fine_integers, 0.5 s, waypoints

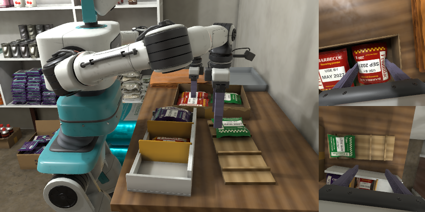R 470 -120 168, 0 0 -100, -12 -99 0, 102. L 452 416 20, 0 0 -100, 15 99 0, 98. Base. Camera 307 -918 560, -2 91 -40, 100 1 -3
46968,-12008,16819,-31334,1953,5,10219,45225,41587,2032,-2435,-31299,8,9751,0,0,0

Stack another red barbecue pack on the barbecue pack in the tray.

46967,-12008,16806,-31334,1953,6,10219,45023,40915,10517,-2417,-31302,10,9464,-8,1,0
